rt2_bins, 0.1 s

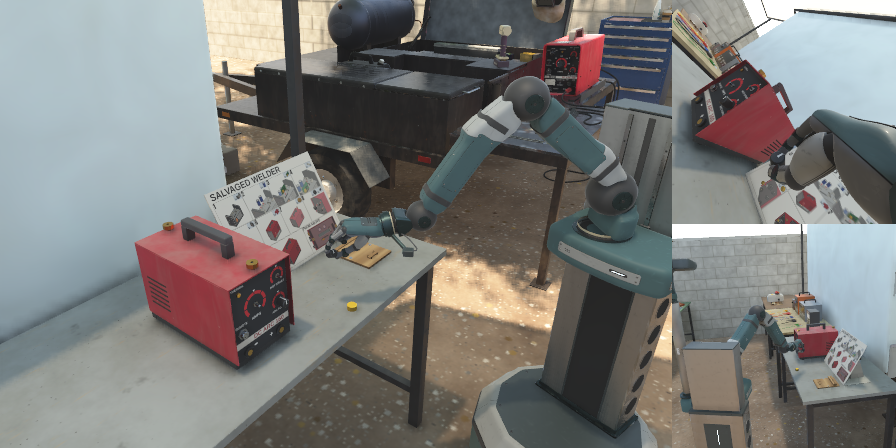R 645 -358 160, 49 -44 -75, 72 -28 63, 7, tips 15 31 124, 15 62 125, 6 45 63. Base. Camera 1276 574 816, -50 -73 -46, -82 58 -2

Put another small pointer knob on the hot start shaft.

0 145 138 131 116 123 135 255 128 128 128 128 128 128 128 128 128 128 128 128
